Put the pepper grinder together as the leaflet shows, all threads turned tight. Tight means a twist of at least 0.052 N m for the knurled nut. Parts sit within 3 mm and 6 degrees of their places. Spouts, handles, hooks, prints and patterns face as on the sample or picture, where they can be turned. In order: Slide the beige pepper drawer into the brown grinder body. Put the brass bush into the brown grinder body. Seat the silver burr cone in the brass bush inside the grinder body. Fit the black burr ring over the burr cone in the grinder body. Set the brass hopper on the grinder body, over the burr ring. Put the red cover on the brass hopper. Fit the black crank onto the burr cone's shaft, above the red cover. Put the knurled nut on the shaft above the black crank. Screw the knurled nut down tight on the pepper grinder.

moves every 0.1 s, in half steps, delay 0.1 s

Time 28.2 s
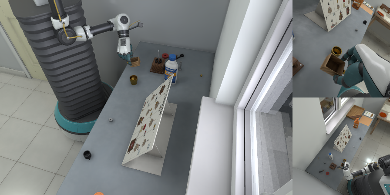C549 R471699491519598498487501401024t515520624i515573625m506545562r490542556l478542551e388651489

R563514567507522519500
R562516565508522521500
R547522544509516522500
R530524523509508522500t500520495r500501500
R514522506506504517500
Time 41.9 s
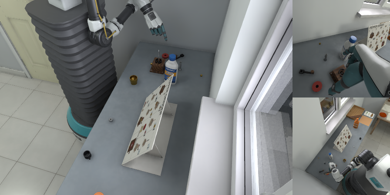C549 R516670516532594510538497408072t515488623i515605623m506544574r490540566l478539560e437650481

B508486525
B503495510
hold
hold
hold
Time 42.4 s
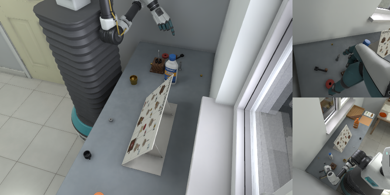C549 R523669526531594512546496411072t515488623i515605623m506544574r490540566l478539560e447650484

hold
hold
hold
hold
hold
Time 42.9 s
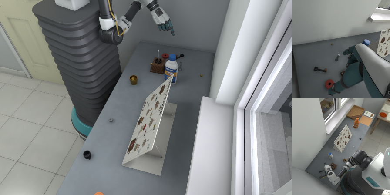C549 R524670525531594512546496411072t515488623i515605623m506544574r490540566l478539560e448650483

hold
hold
hold
hold
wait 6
R512510486t500502501i500497502
